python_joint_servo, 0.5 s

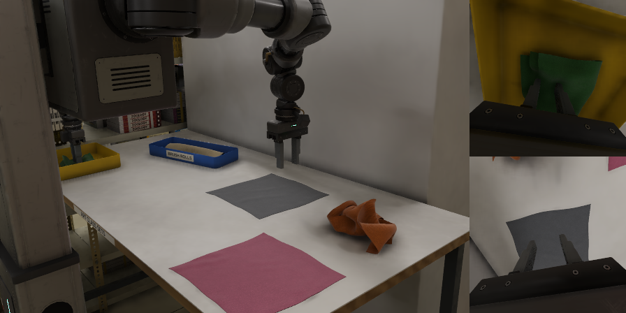R joints 86 -8 -119 60 -64 10 72, 566 -8 123, 0 0 -100, -100 1 0, 47. L joints 53 77 -117 51 -30 27 -99, 245 790 23, 0 0 -100, -2 -100 0, 29. Torso joints 859. Base. Camera -288 -893 514, 58 76 -29, 79 -61 -4
right.servo_j([1.504, -0.132, -2.070, 1.053, -1.109, 0.173, 1.256])
right.gripper.move(0.047)
left.servo_j([0.923, 1.341, -2.036, 0.883, -0.529, 0.474, -1.734])
left.gripper.move(0.029)
torso.move(0.859)
base.move(0.000, 0.000, 0.000)

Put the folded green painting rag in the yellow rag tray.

right.servo_j([1.504, -0.130, -2.069, 1.057, -1.110, 0.171, 1.257])
left.servo_j([1.003, 1.392, -2.033, 0.949, -0.608, 0.432, -1.779])
left.gripper.move(0.032)
